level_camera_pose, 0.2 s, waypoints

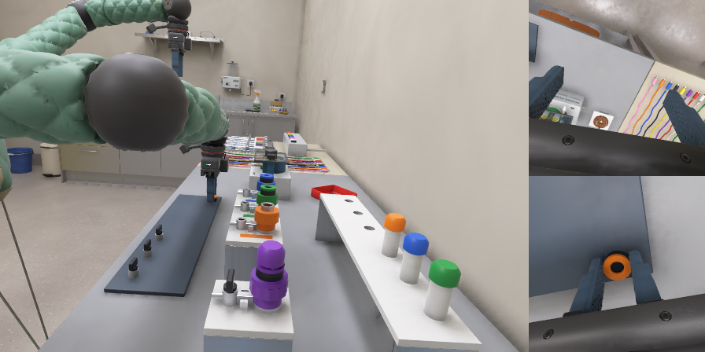R -133 313 894, 0 100 0, 0 0 100, 28. L -303 -31 1169, 0 100 0, -13 0 99, 110. Base. Camera 335, 2 26 96, 100 -7 0
R467578474500600500500500600028 L424492542500600500487500599110 B500500500

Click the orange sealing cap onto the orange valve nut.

R467578473500600500500500600000
